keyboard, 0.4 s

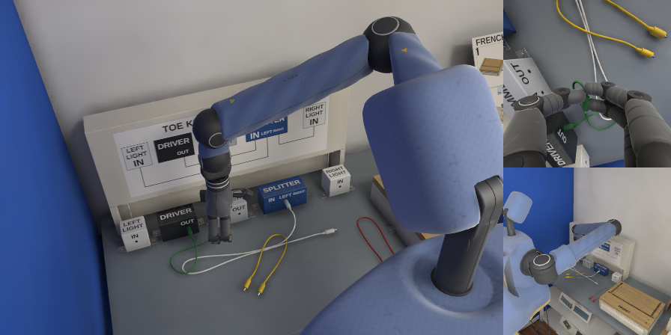R -129 964 911, 0 100 -1, -10 -1 -99, 0, tips 0 -14 160, 15 3 160, -15 12 161. Base. Camera 1030, -4 63 78, 100 6 0

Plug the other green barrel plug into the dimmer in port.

> d9 f4 w6 e30
